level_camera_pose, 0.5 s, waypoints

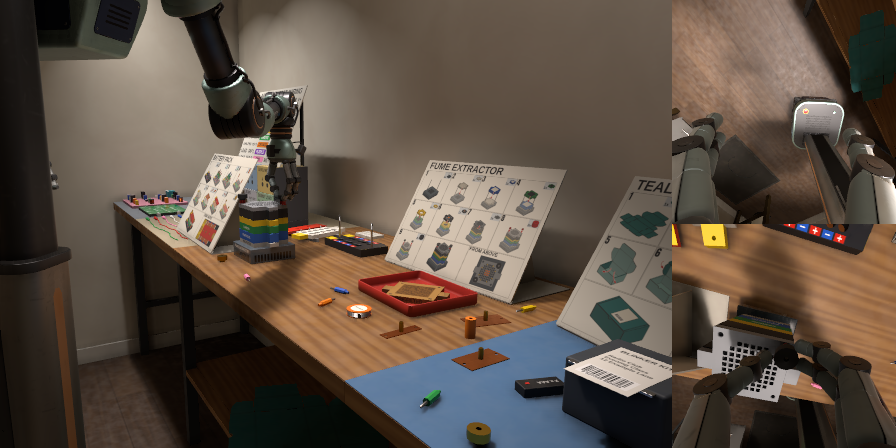R -145 173 1402, 0 100 0, 74 0 -67, 25, tips 0 -22 145, 12 20 146, -12 20 147. L -759 129 1278, 0 100 0, 99 0 -14, 126, tips 0 75 145, 12 -74 147, -12 -74 147. Base. Camera 350, 0 18 98, 100 0 0
R464543600500600500574500433025t500500500i500500500m500500500 L310532569500600500599500486126t500500500i500500500m500500500 B500500500

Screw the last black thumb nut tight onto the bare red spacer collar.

R464543600500600500591500541025i500501500
